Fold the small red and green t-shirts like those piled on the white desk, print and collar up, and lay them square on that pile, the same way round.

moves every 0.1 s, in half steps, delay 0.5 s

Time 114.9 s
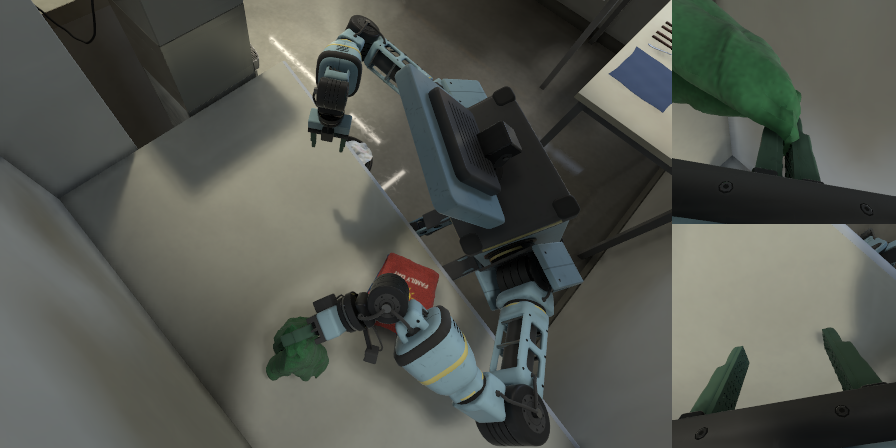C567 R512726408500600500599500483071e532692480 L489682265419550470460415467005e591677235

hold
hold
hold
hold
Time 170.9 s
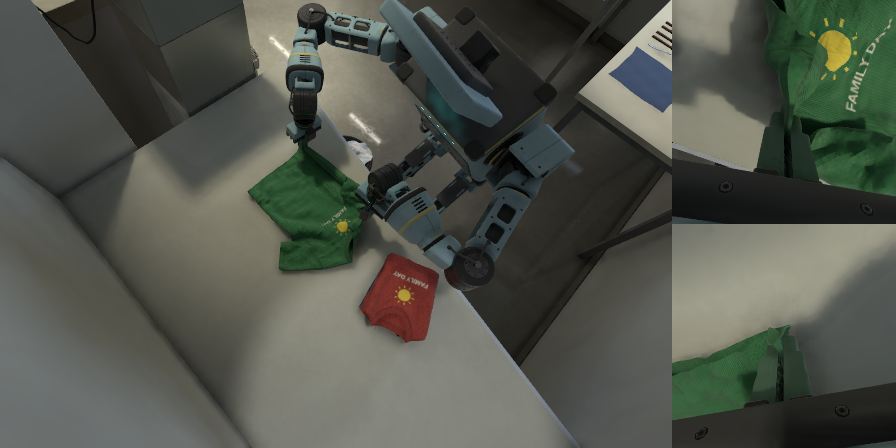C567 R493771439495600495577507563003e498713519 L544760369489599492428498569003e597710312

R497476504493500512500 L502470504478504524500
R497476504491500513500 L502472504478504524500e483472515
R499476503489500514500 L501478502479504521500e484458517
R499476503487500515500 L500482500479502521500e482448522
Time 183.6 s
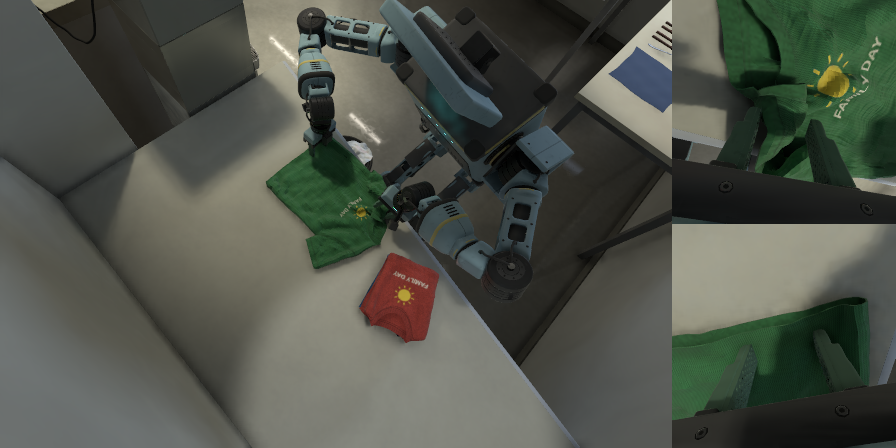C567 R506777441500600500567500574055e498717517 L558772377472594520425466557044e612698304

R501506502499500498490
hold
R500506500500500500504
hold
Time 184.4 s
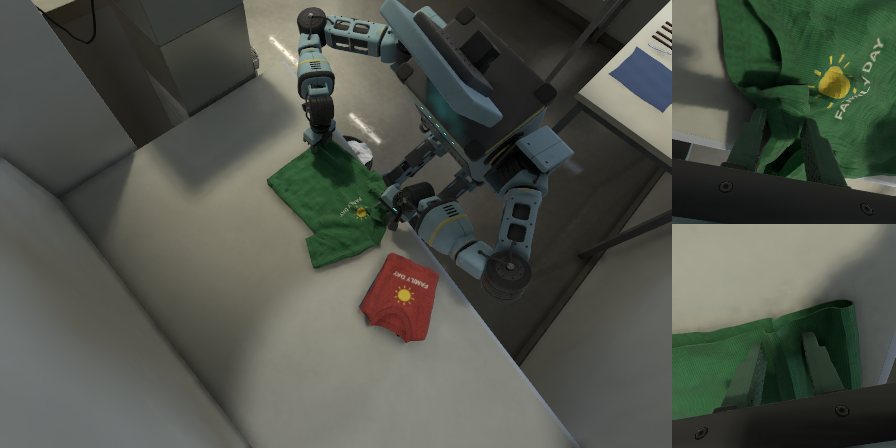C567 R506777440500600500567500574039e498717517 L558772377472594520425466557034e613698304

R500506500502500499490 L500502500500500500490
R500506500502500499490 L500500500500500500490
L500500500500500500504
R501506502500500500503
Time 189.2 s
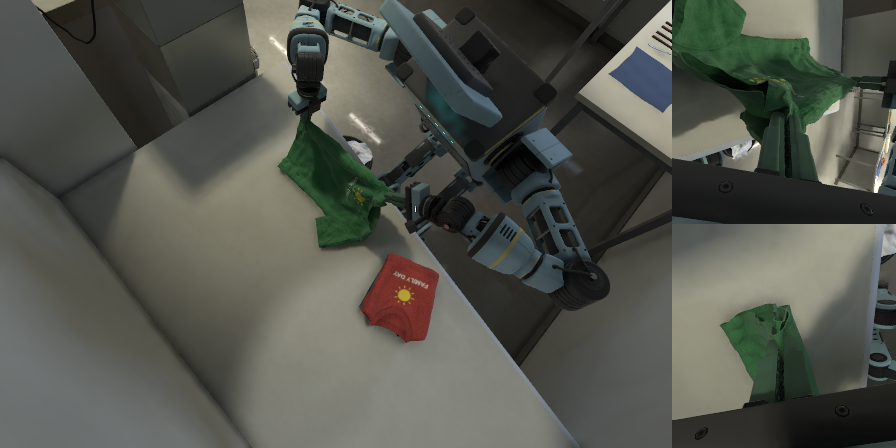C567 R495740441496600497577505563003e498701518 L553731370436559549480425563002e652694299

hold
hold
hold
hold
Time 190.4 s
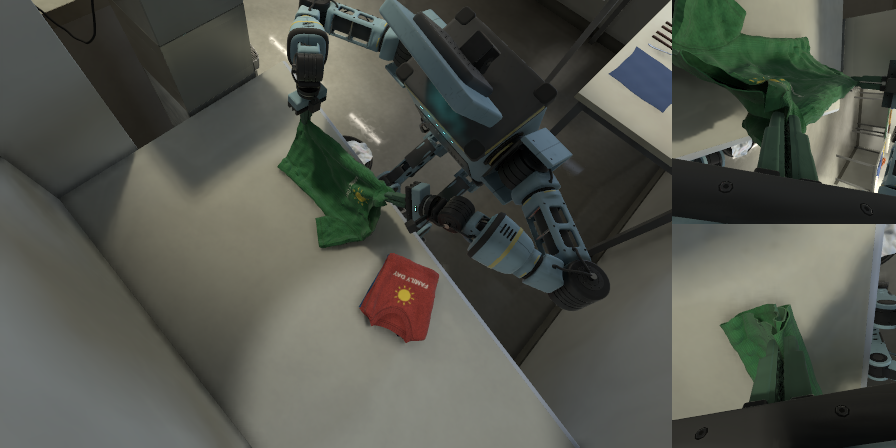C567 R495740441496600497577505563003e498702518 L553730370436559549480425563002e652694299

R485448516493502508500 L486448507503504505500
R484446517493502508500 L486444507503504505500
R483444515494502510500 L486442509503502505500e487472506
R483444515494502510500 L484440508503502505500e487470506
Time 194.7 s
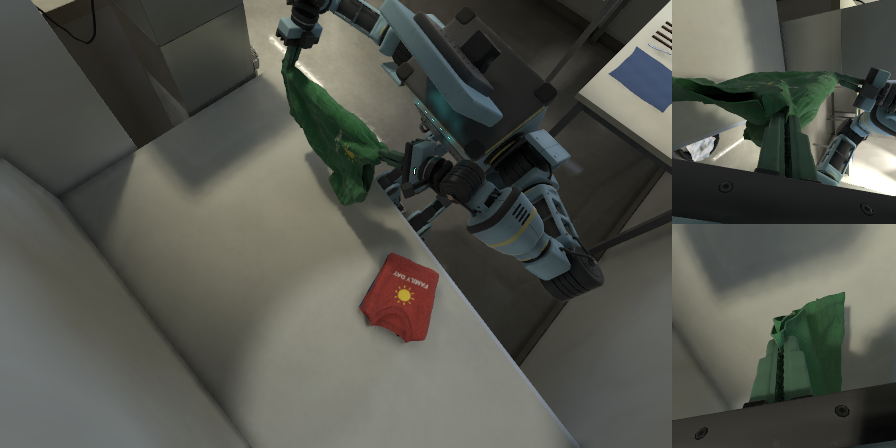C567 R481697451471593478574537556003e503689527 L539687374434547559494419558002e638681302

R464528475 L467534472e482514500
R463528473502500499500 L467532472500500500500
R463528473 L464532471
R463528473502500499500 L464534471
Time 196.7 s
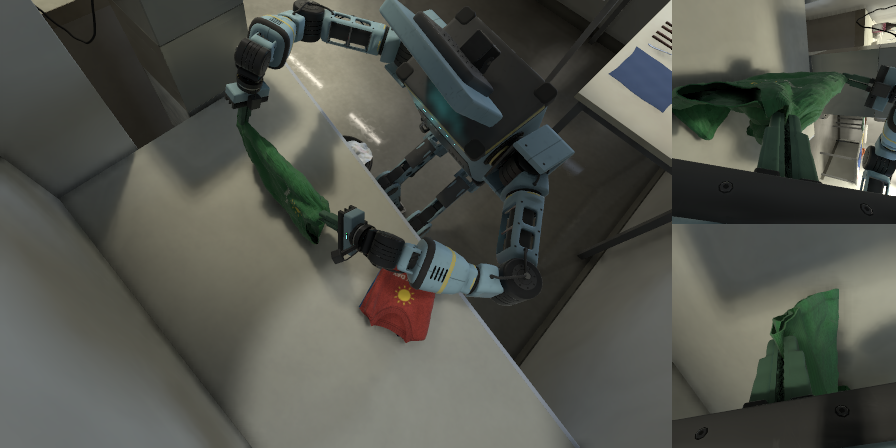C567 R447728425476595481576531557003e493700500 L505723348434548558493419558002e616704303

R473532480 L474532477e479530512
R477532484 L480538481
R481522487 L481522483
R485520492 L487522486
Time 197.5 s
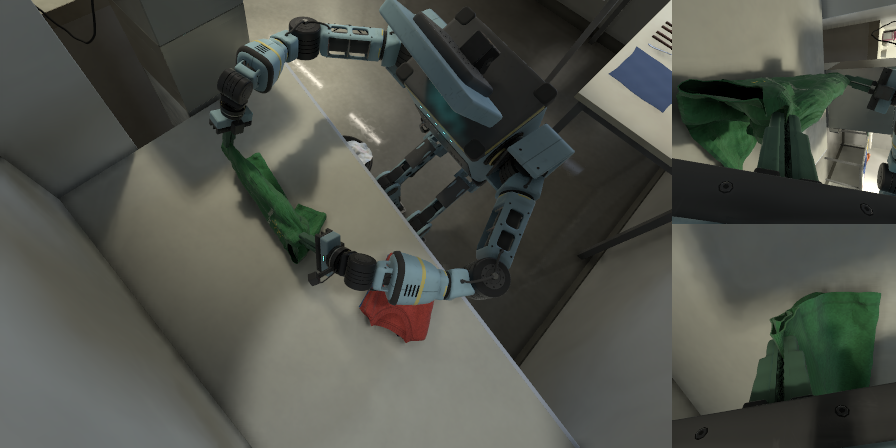C567 R434743415476595481576531557003e491704488 L493738339434549557492420559002e605714308

hold
hold
hold
hold
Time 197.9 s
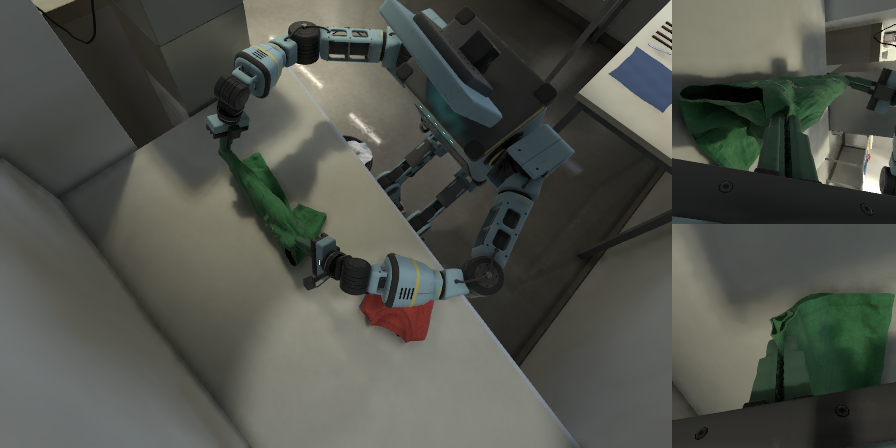C567 R433745414476595481576531557003e491704487 L491740337434549557492420559002e604715308

R505496506499502503500 L504498500
R512494512498502505500 L508496503497502499500
R518494516496502506500 L514492507
R524494517494504510500 L518492509497502499500
R526496521493504512500 L520496510499504498500
R528500522492504511500 L525500515496504497500
R531506523492502511500 L528508518e521488488
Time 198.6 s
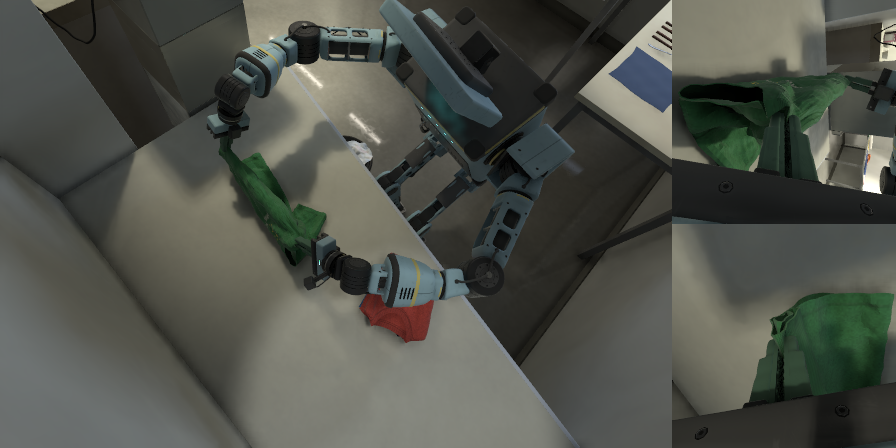C567 R434744415474595480576532557003e491705489 L492739338434549557492420559002e605715308

R534510526494502510500 L531512519496500497500
R533514527494502510500 L532518520496500497500
R532516525494500510500 L532520520496500497500
R532518525494500510500 L534522519496500497500
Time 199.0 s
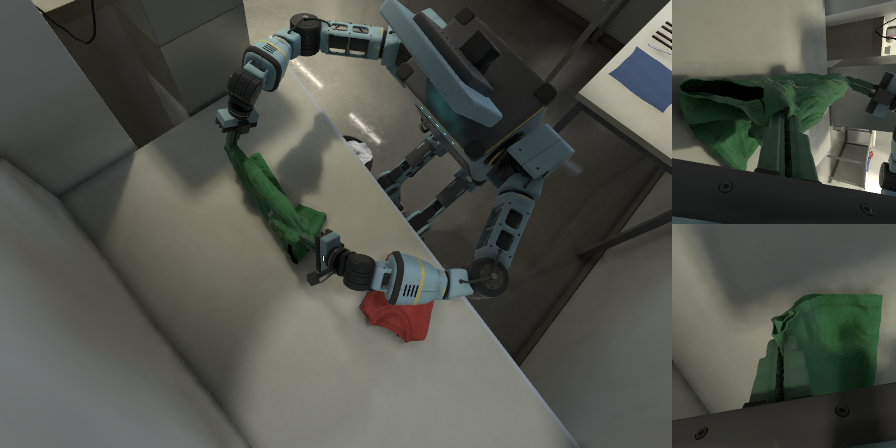C567 R439743419467592477574540553003e493706501 L495738340436551558492421560002e608714307

R532520525494502510500 L533524522496500497500
R530524526494502510500 L532526520496498497500
R529526524494500510500 L531530519497498495500
R528528522492500511500 L531532519497498495500e519494493
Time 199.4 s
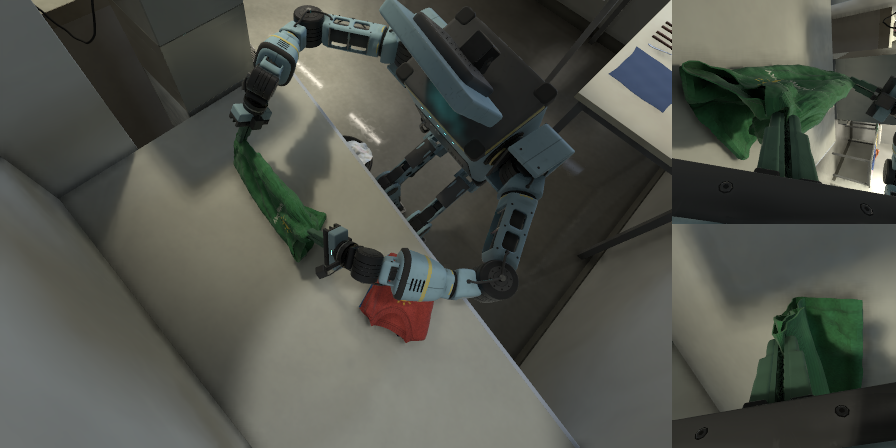C567 R447746425460587472571549550003e495709512 L502741346437553556491423563002e613712304

R527528520494500510500 L529532519497500495500e515492495
R526530521494500512500 L528532518496500495500
R526532521494500512500 L528536518496498495500
R526534521494500510500 L528538518497498493500
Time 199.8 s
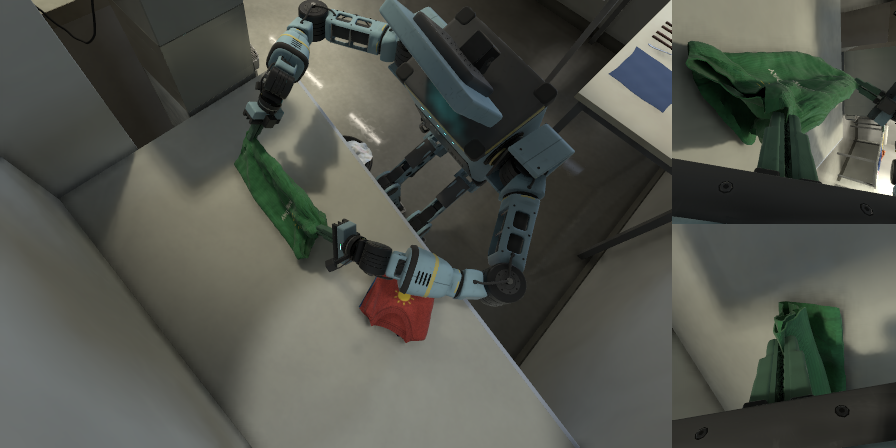C567 R453751429454583468568556547003e499711522 L508746350437556555489424564002e617712302

R525532519493500508500 L526536517498498492500
R524534517494500507500 L525538515498498492500
R521534517496500506500 L525538515498500490500e497492499
R518532516496500506500e512502516 L522536514498500490500e496492500
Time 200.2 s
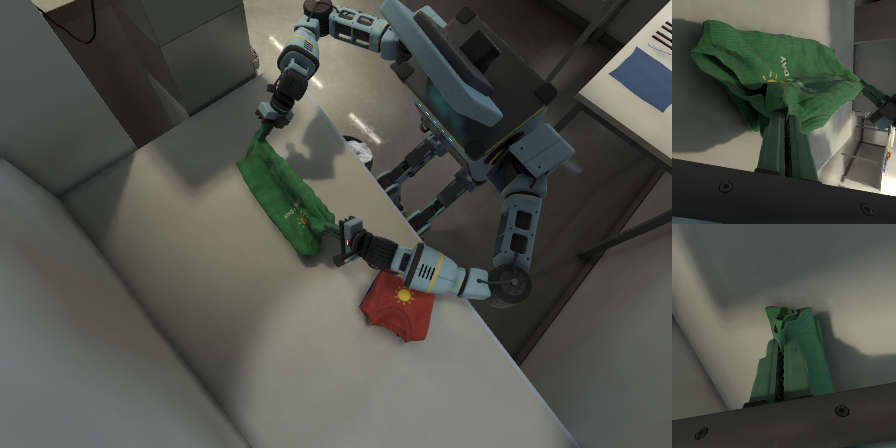C567 R458757434448577464564563544003e504713530 L513753354439559553485426566002e620711302

R517528512496500506500 L519530511498498490500
R511520510 L515526508
R511518508499500503500 L512522506498500496500
R507510506 L508512503498500496500
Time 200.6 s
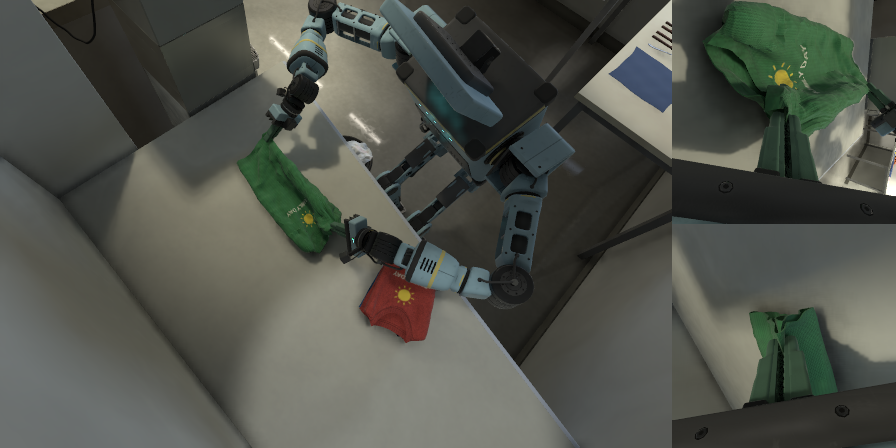C567 R463764437444573461560569541003e508716535 L518760358441563551480428566002e620711301

hold
hold
hold
hold
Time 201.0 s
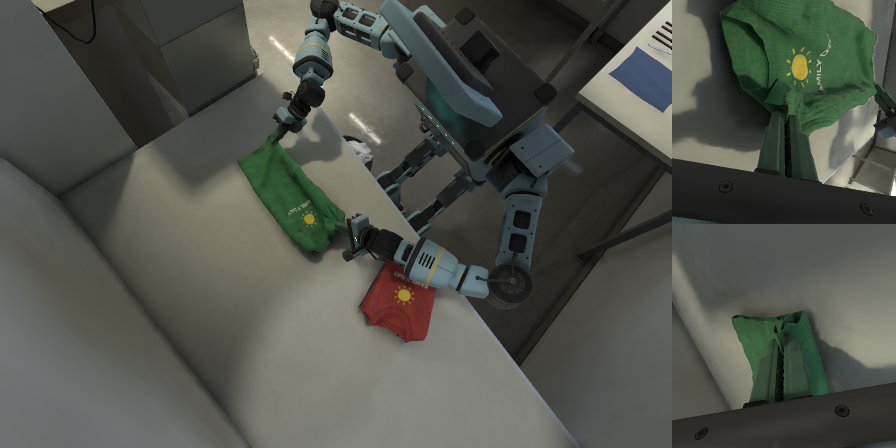C567 R466770440441570459558571540003e509716537 L522767360444566550476430567002e620711302

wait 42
R502502504 L503502501
R505504506 L506504504
R511506510498502501500 L511508508
R515508513 L516512510499500498500
R517508512499500503500 L517512512
R517508512 L517512512497500499500
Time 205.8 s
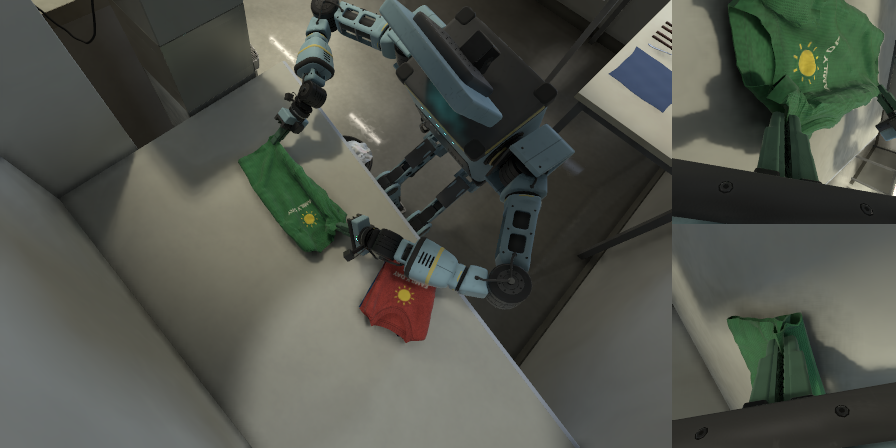C567 R467771440441570459557572540003e509716537 L522767360445567550475430567002e620711302

R511508510 L512510507
R508506507 L509504505
hold
L502502499
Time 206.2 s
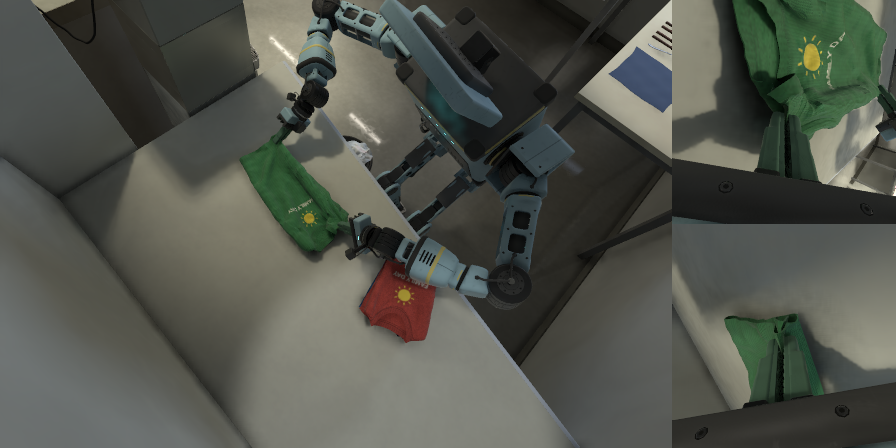C567 R469772442440569459557572539003e511716540 L525770362445568549474430567002e620711301

hold
hold
hold
R492492497 L495490494498500501500
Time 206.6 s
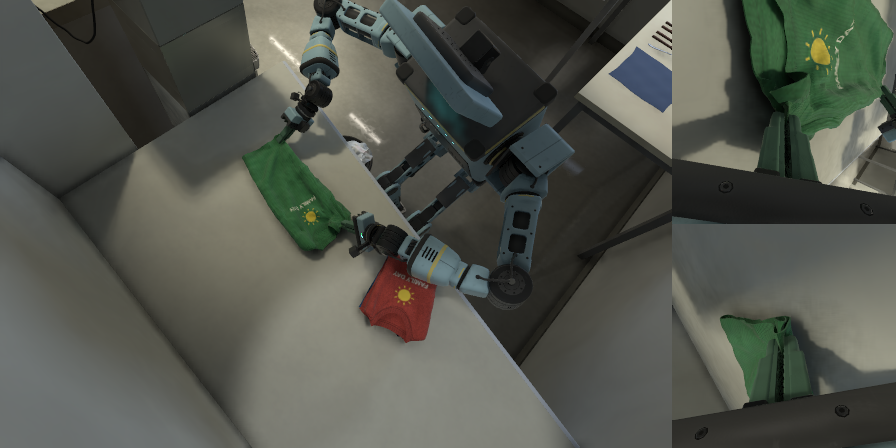C567 R472773444440569459556573539003e512716541 L527771364445568549474431568002e621711301

R485484492502500499500 L489480490497500504500
R481476487503500496500 L482472486494500507500
R477472484504502494500 L478466482492500511500e497476499
R474466482506502493500 L474460479490500511500
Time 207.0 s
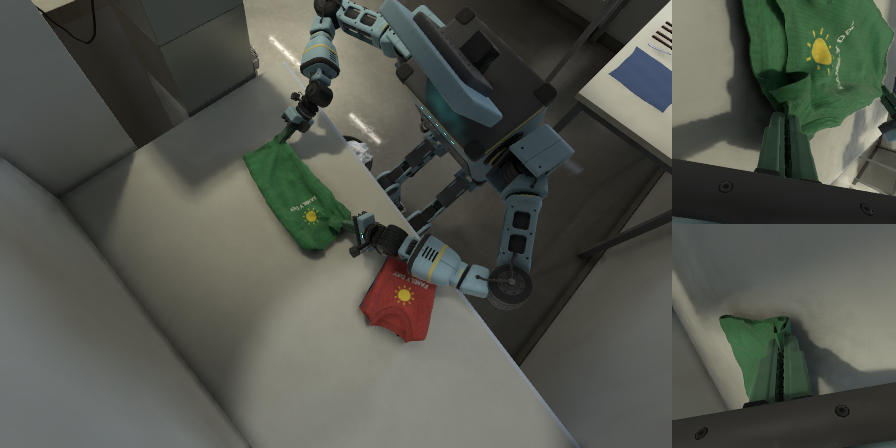C567 R472773444440569459556573539003e512716541 L527771364445568549474431568002e621711301

R470462479506500493500 L472456478491500513500
R467458478506500493500 L469454477491500513500
R466458476505500491500 L467452473489500514500
R468460475505502491500 L468454475491500513500
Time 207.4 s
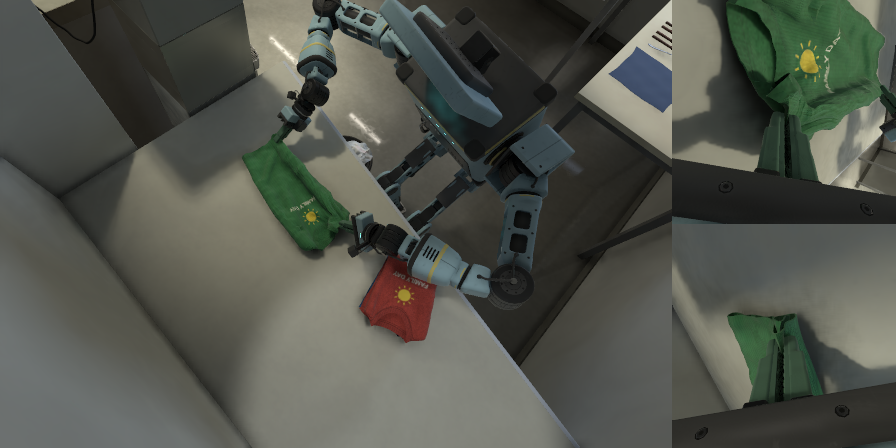C567 R468769441442571460559570540003e510715538 L523766361442567546478432570002e620708301

R467460478507502492500 L468454475494500510500
R467458478507500492500e477482460 L470456474495500509500
R467458478506500490500e477476462 L470456474495500509500
R469460477506502490500e478480459 L468456475494500510500
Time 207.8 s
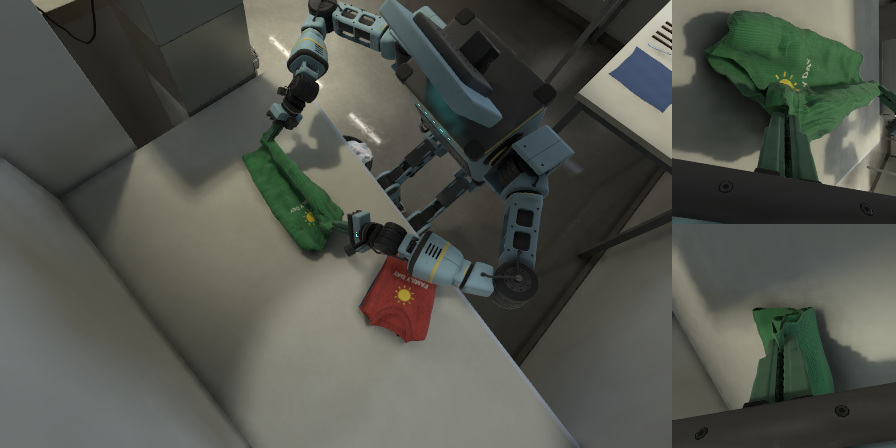C567 R461760436447576463563565543003e505714532 L516756356435564541484436575002e620705301

R469460477506502490500 L468456475494500510500
R467460478506500490500 L468456475495500509500
R466464476506500490500 L468460475494502507500
R464468475507500492500 L465466472494500507500e481492507
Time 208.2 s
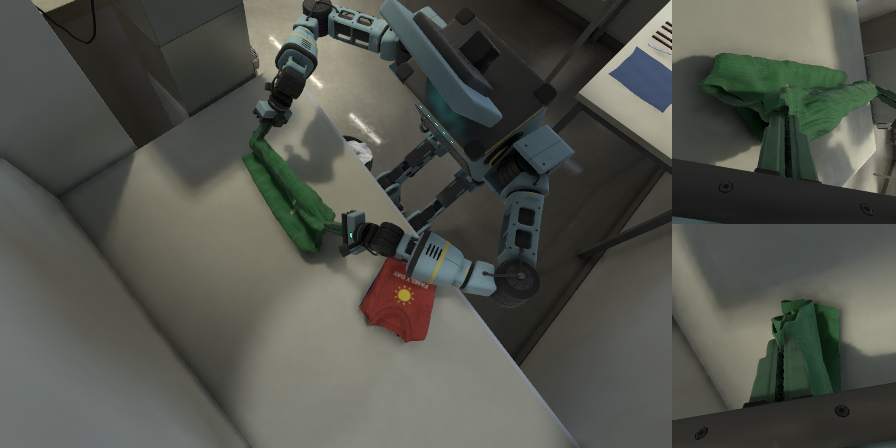C567 R454750430453582467568557547003e500710523 L509745350430560539490438578002e618702302

R463476473507500492500 L464474471495500509500e481494507
R460484472506502490500 L463482469494500507500
R459490471507502492500 L460488468494500507500
R463498473507500492500 L462498472496500506500
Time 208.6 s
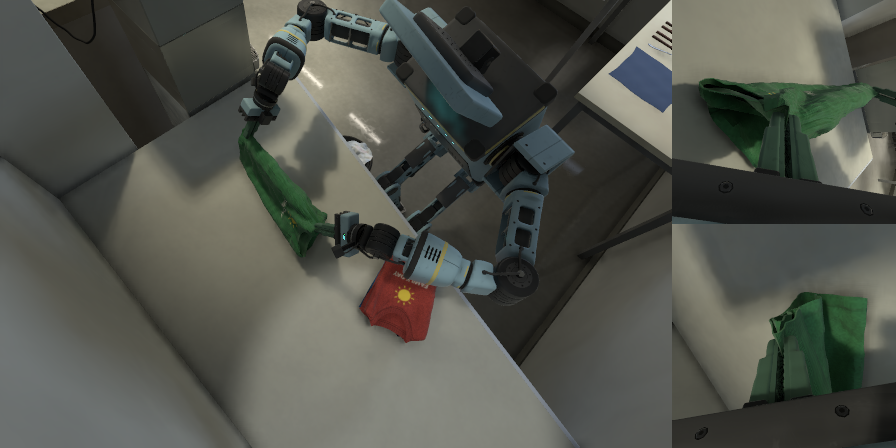C567 R447742425459586471571550549003e496707513 L502736346427558537494440580002e616701303

R467502478506500493500 L467502473495498504500
R471502481505500496500 L474502477495498504500
R478500486 L478500482
R488500493502502499500 L489500490
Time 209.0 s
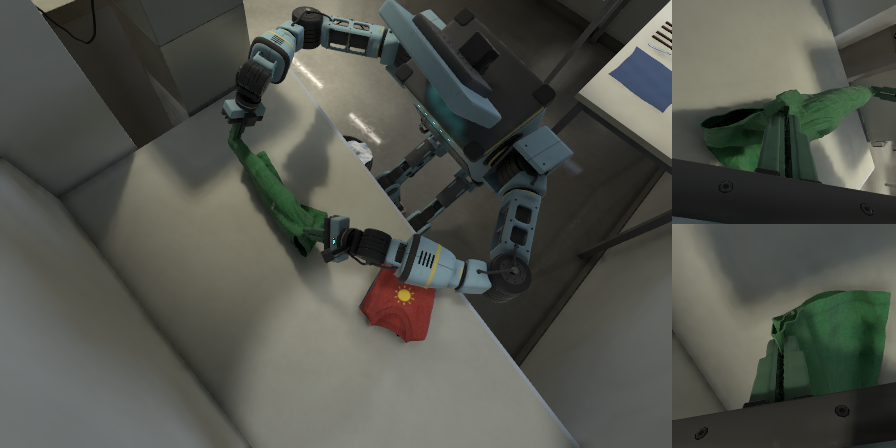C567 R439738419465590476575543551003e492704500 L494732339424555535497443582002e611701305

Re501494493 L498502496
hold
hold
hold
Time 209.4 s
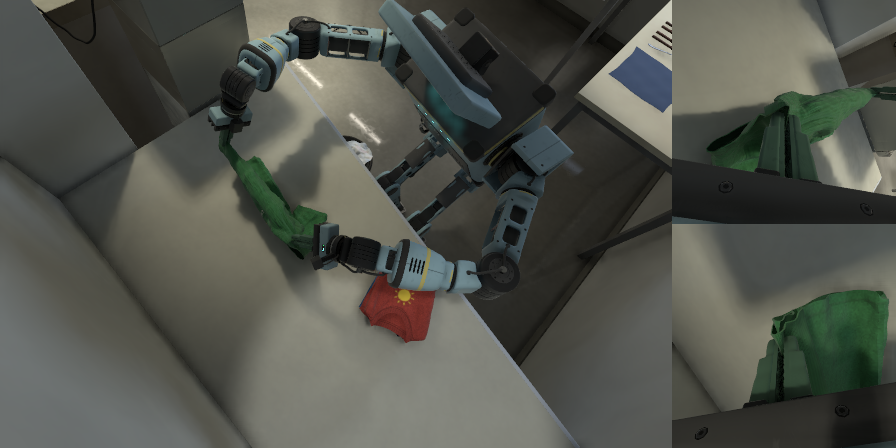C567 R432738414469593478576538553003e491703489 L487732334422553534498445583002e607704306

hold
hold
hold
hold
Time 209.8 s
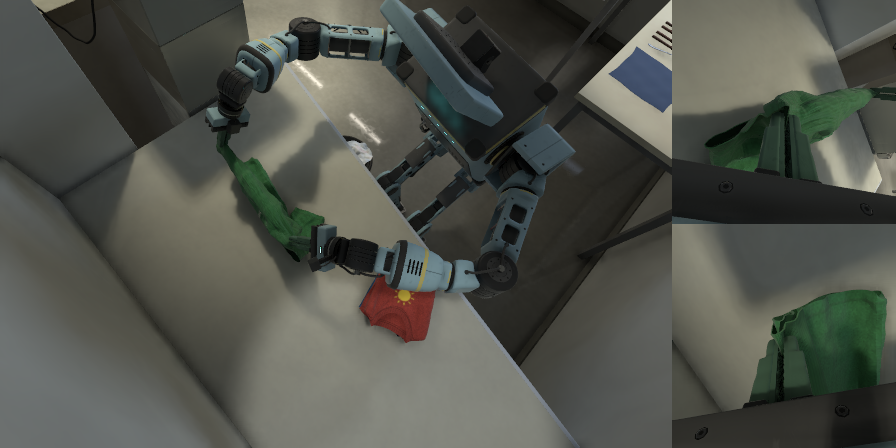C567 R432738414469593479576538552003e492703488 L487732334422553534498445583002e606704307

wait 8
R501506502 L501508497
R502512504 L502518499
R502516504499500503500 L502526499
R504520505497500504500 L503530501497500499500
R508524507498502505500 L506532504
R511524510496502506500 L512534507497500499500e509502496
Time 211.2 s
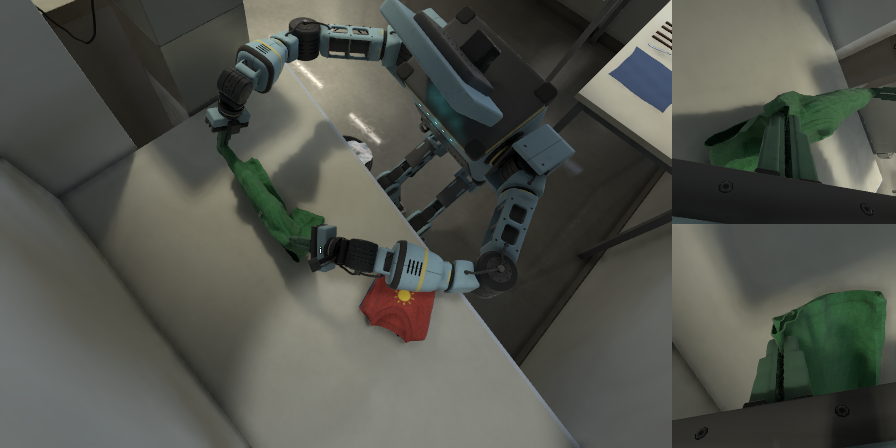C567 R432738414469593479576538552003e492703488 L487732334422553534498445583002e606704307

R518524514494500507500 L518536509
R522524518495500509500 L520534515497498499500
R525524519494500510500 L524532517496498497500
R527524520494502510500e510506553 L526530518
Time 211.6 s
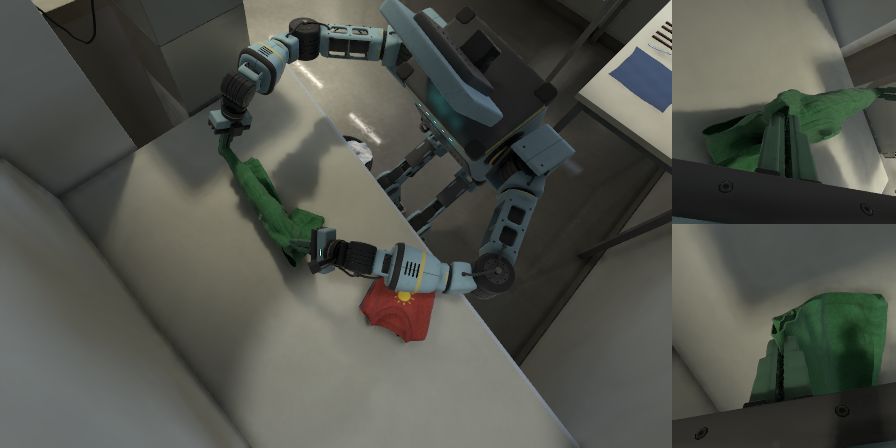C567 R434743415466591477576541551003e492705492 L488740335423554533498446584002e607707307

R528522522494502510500e511506550 L529530519498498496500e513490494
R528520522495500509500 L529528519496498497500
R528520522494500510500 L529524519
R529522524494500510500 L530528521496498497500
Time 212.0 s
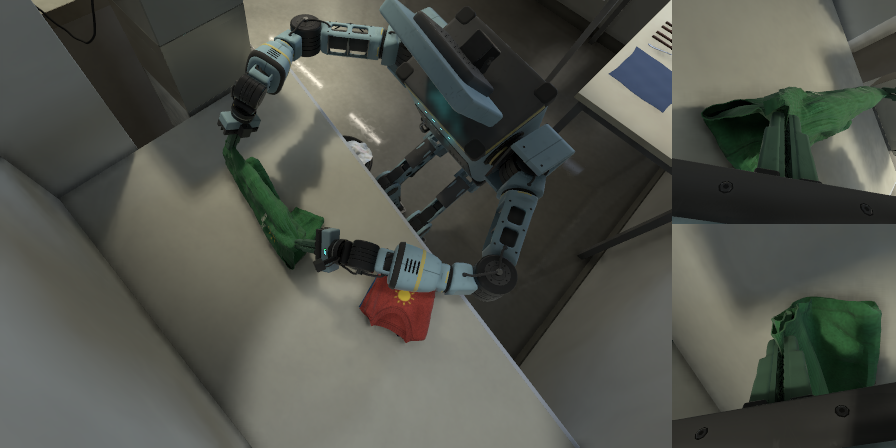C567 R438748418461588474573547549003e493709502 L492746338423555531497447585002e609707305

R529522524494500510500 L530526521496496497500
R528520522494500510500 L530524521
R528524522494500510500 L529526519498498496500
R527524520495500509500 L527524520497498495500
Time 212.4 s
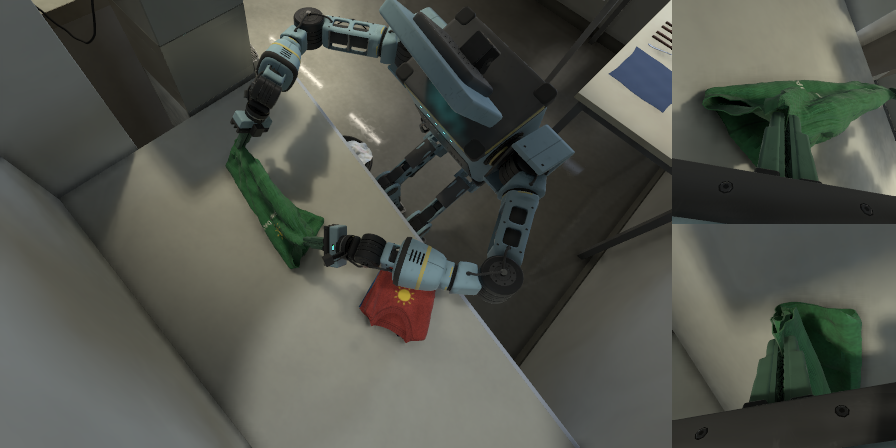C567 R445753423454583469569556546003e495711512 L499753343423557529494449586002e612706304

R527524520494500507500 L527524520497498495500
R528526522494500507500 L526526518498496496500
R527528520495500509500 L526524518498496496500
R525528519495500509500 L526524518497498495500
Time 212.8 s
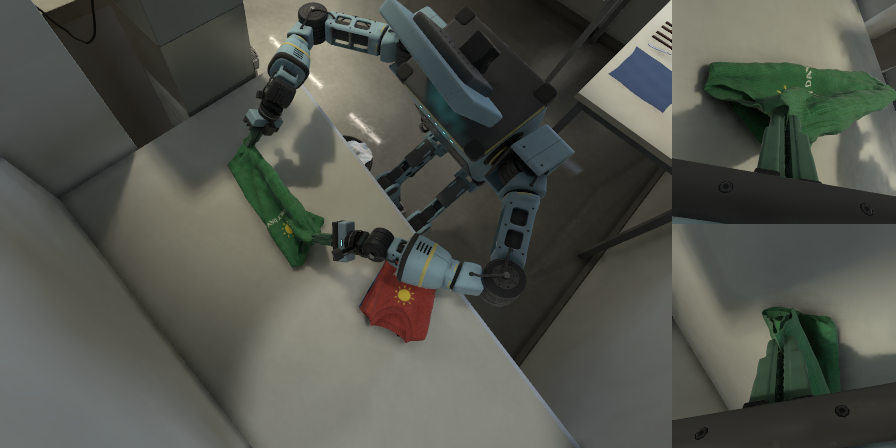C567 R450757427449579466566562544003e499714521 L504758347423558526492450586002e615708303

R524528517494500507500 L524524517497498495500e501510502
R522528518494500507500 L523524516499498494500
R518526516496500506500 L519522513499498494500
R516526515498500505500 L516518510499498494500
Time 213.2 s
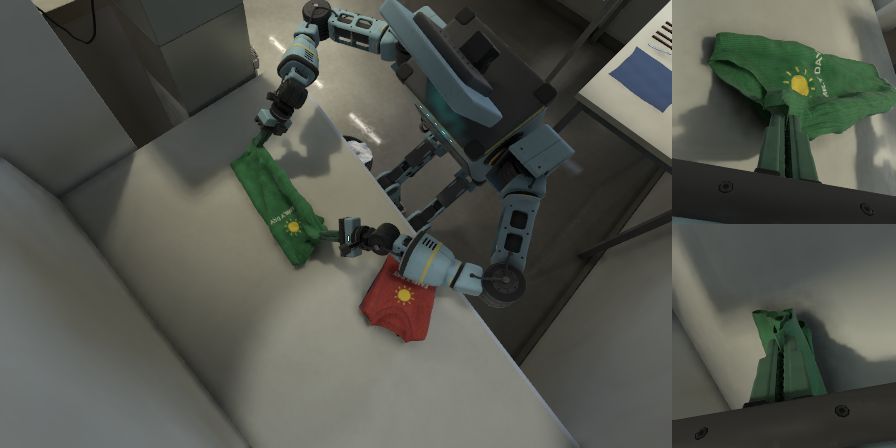C567 R456763432444574463562567541003e503716527 L510764351425561524488452587002e617713303

R513522509498500505500 L512514507498498496500
R511516508497500504500 L510512506498498496500
L506506504
hold
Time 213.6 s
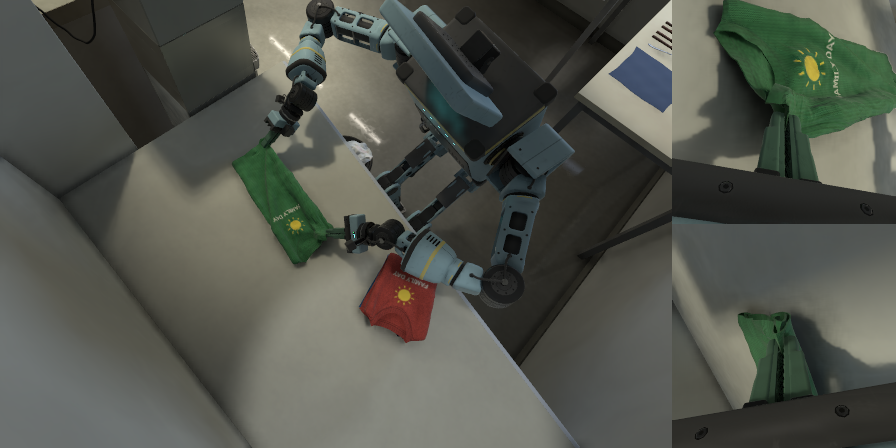C567 R461770436440570460558571539003e506718532 L515769355427565522484453587002e618716303

R500500500
hold
hold
hold
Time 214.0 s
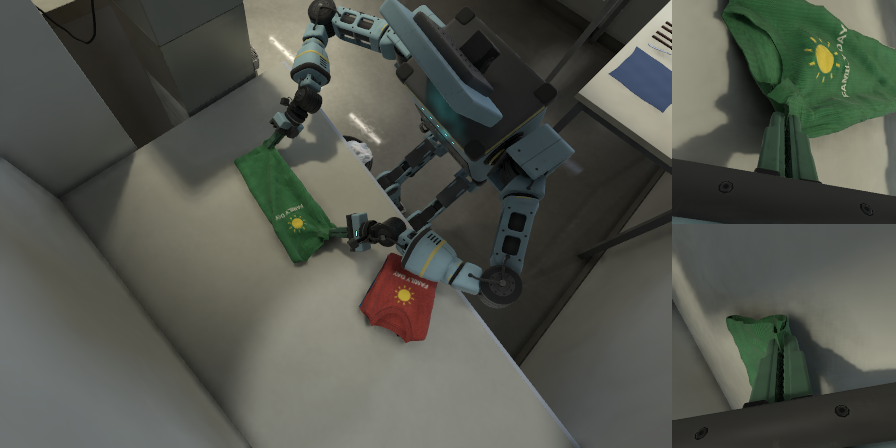C567 R463772437439568459557573538003e507719534 L517771356428566521483453587002e618717303

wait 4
R499498503500500500511 L502500499500500500512
R499498503500500500519 L504498498500500500520
R503496501 L504496498
R504494500 L504494498
R506488504 L508494494
R512484506 L513490490
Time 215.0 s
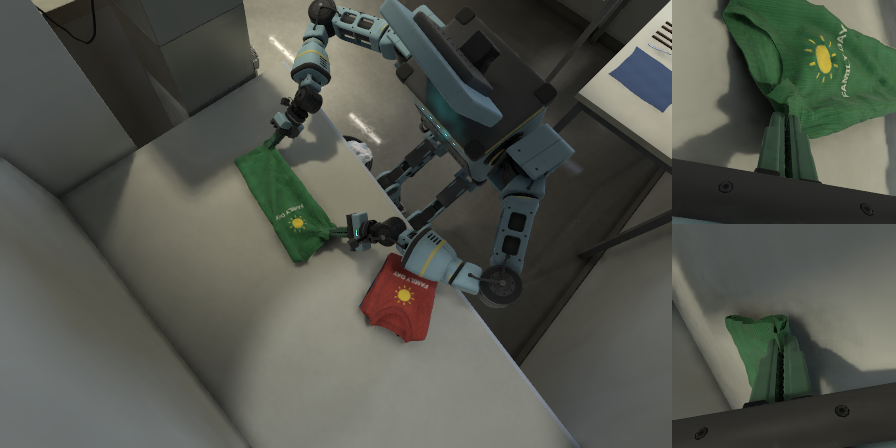C567 R463772437439568459557573538013e508719534 L517771356428566521483453587005e618717303

R516478510 L518486487
R518472514 L521480483
R519460513 L522470481
R519450511500500500506 L523460483500500500506
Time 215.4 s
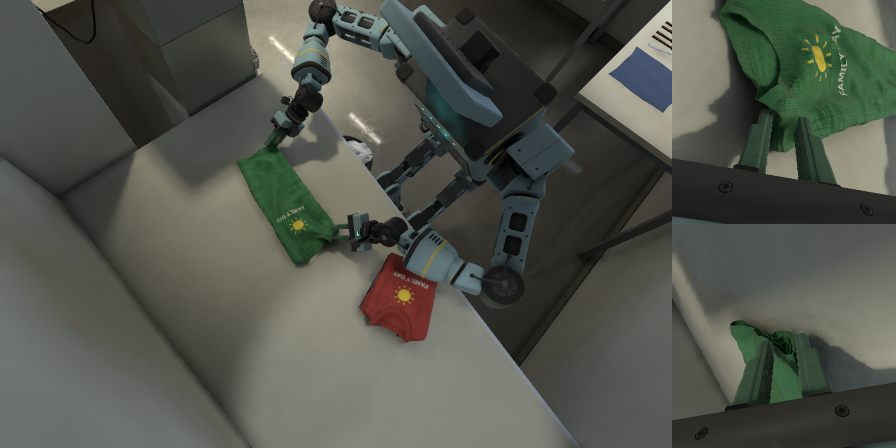C567 R463771438439568459557573538022e508718535 L518770355428566521483453587022e620717302

R515444508 L519452484
R512442507500500500507 L515448489499500498509
R509442505 L510448493
R506450504 L506454495
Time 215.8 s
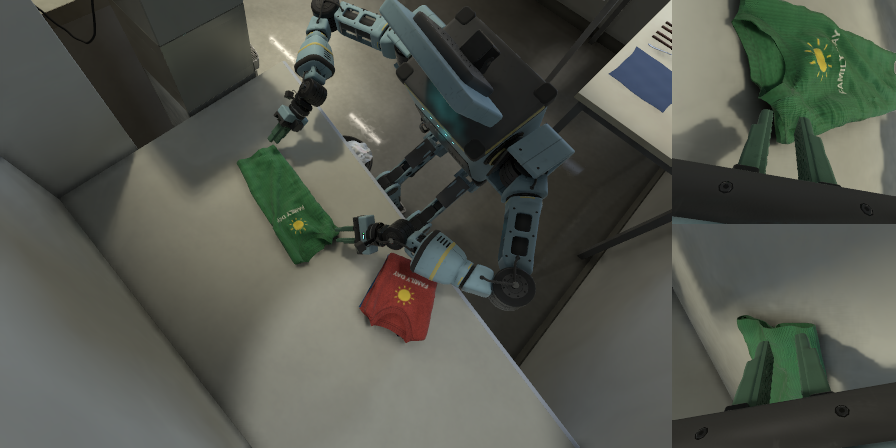C567 R467764440439568459557573538022e510715538 L522765352428566521483453587022e625713300

R501470502 L503472496
hold
hold
R500502500
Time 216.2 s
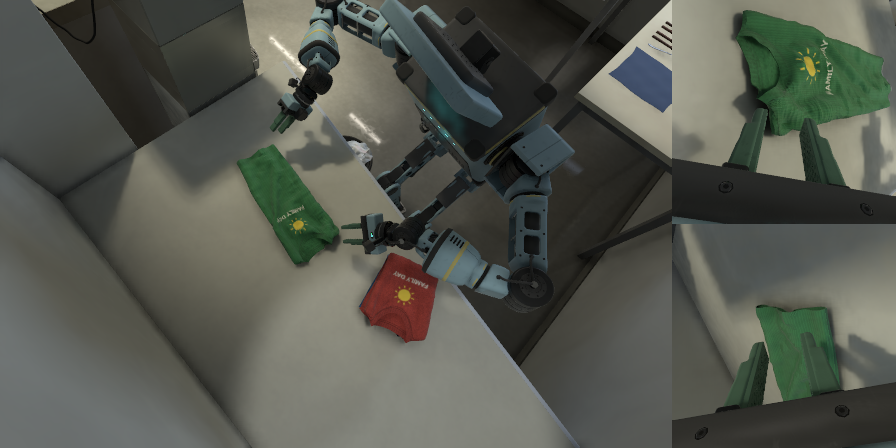C567 R470752442439568459557573538032e512711541 L526754349428567521482454587032e630706299

hold
B501500500
B502500500
B503499499
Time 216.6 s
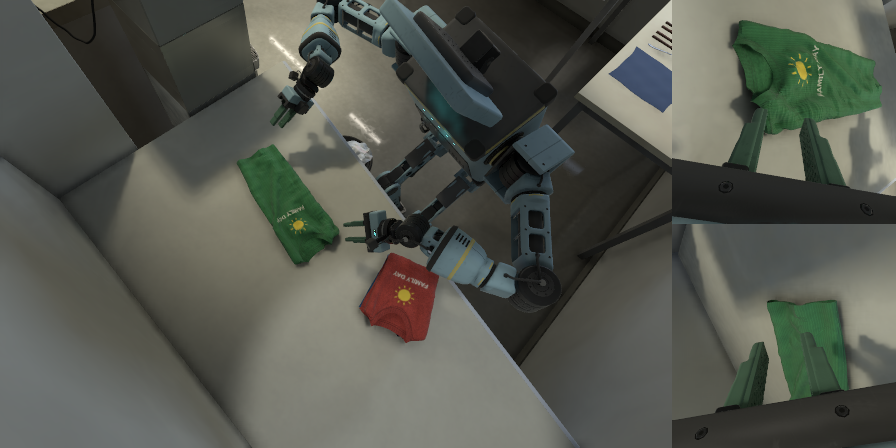C567 R471748442439568459557573538032e512710542 L526751349428567521482454587032e631704299

B504499499
B506499499
B507499499
B508499499
R500500500 B508499499
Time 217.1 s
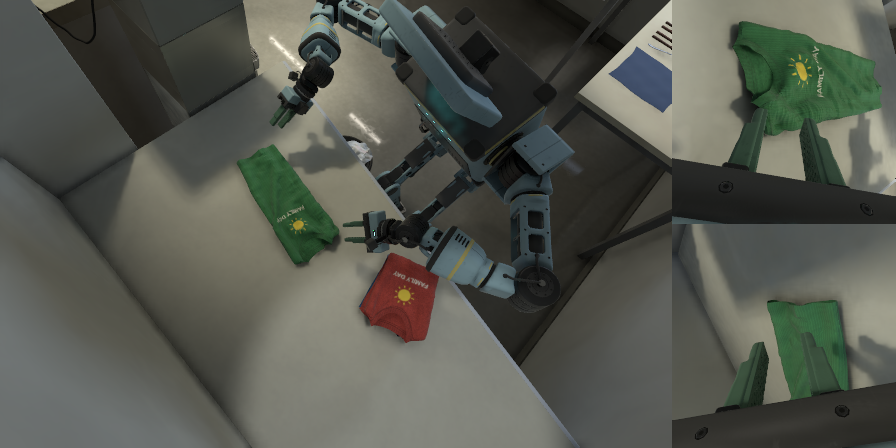C567 R470748442439568459557573538032e511710541 L525751349428567521482454587032e630704298

B509499499
B510499499
B510499499
B510498499
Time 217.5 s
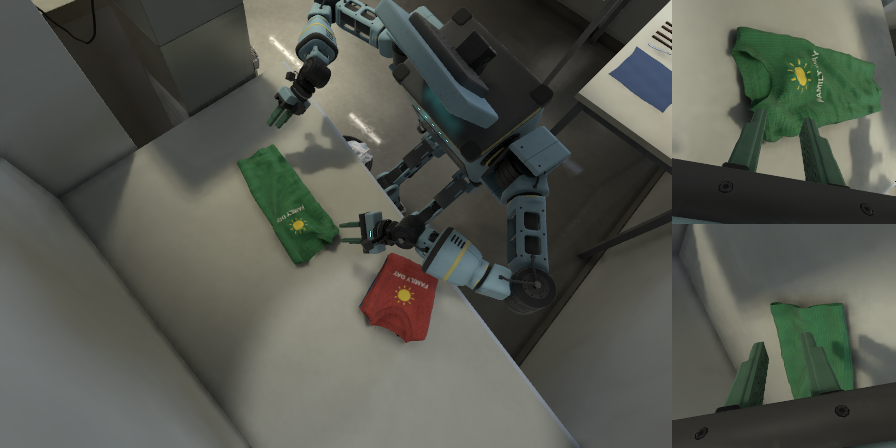C567 R467748441439568459557573538032e509710541 L522751348428567521483454587032e627704297

B510498498
B510498498
B510499499
B509499499
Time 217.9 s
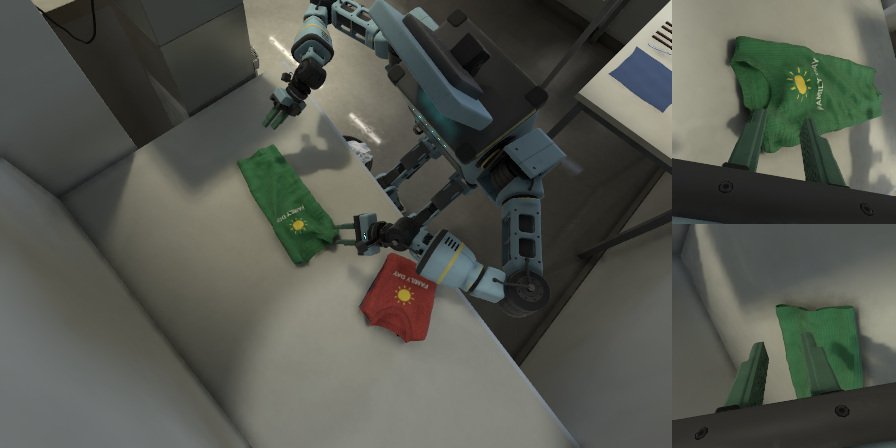C567 R463748440439568460557573538032e506710539 L518751346429567521483454587032e623704295

B508499499
B508499499
B507499499
B506499499
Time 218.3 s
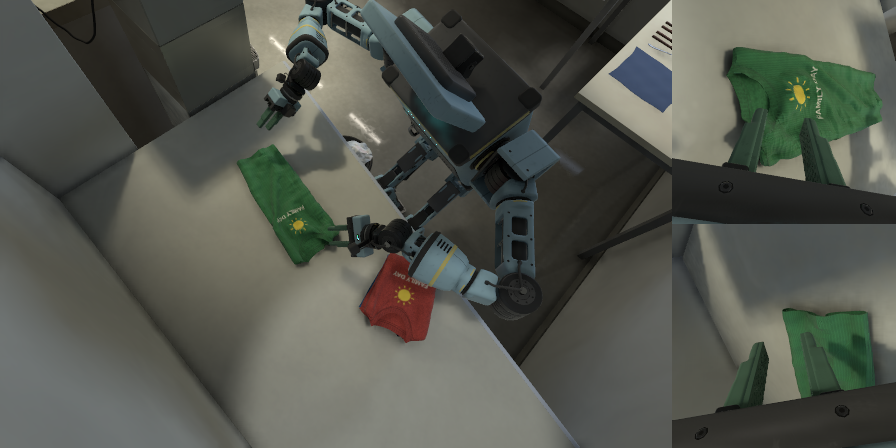C567 R459748439439568460557573537032e502710538 L514751345429567522483454587032e618704294

B505499499
B503499499
B502500500
hold
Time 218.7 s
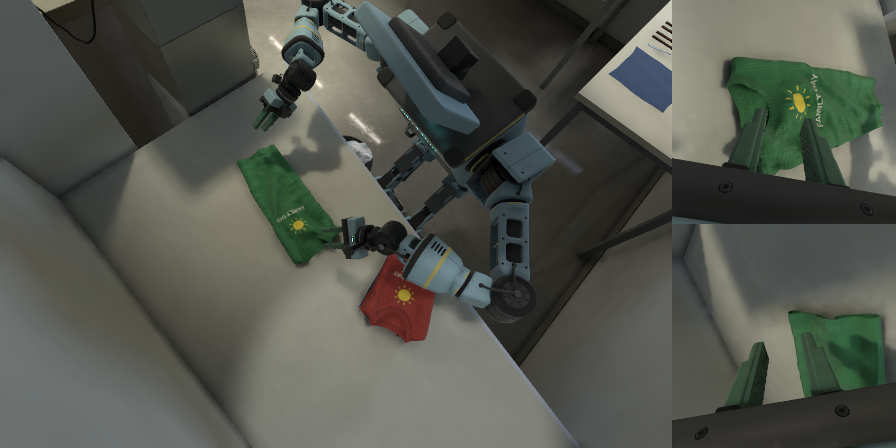C567 R456748438439568460557573537032e499710537 L510751344429567522484454587032e614704292

hold
hold
hold
hold
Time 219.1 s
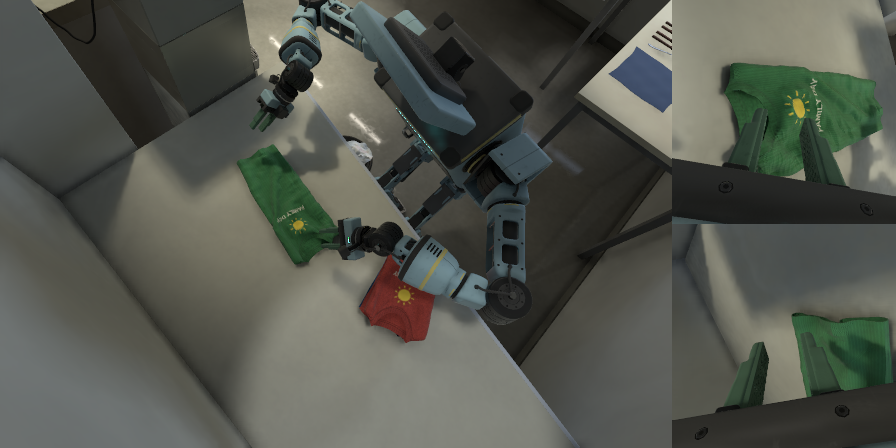C567 R455748438439568460557573537032e498710536 L508751343429567522484454587032e613704291

hold
hold
hold
hold
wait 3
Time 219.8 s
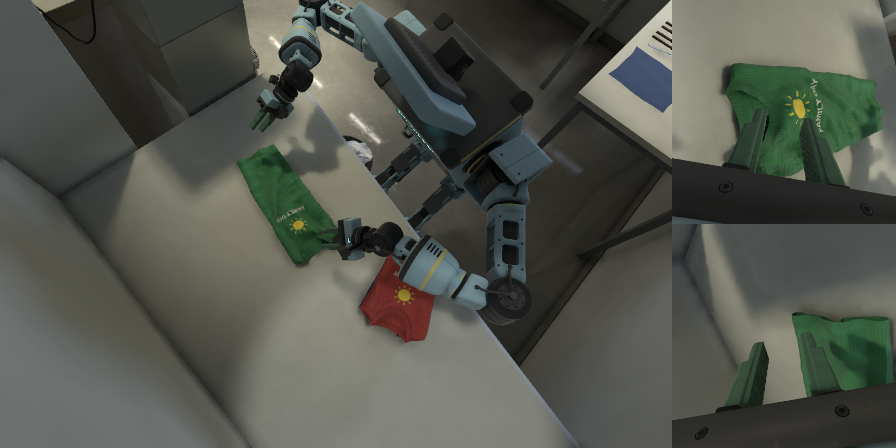C567 R455748438439568460557573537032e498710536 L509751343429567522484454587032e613704291

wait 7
R500498496502498499500 L499498503499496498500
R500498491503496496500 L498498505500490496500
R501496488502492495500 L498496505499482494500
R502494486504490494503 L499496507500476491500
R502494481506486493500 L497494508500472491500
R503494479507484492500 L496494511499470489503
R501494479507486492500 L496492511499468489500
R503494479506486490500 L498492510499468489503
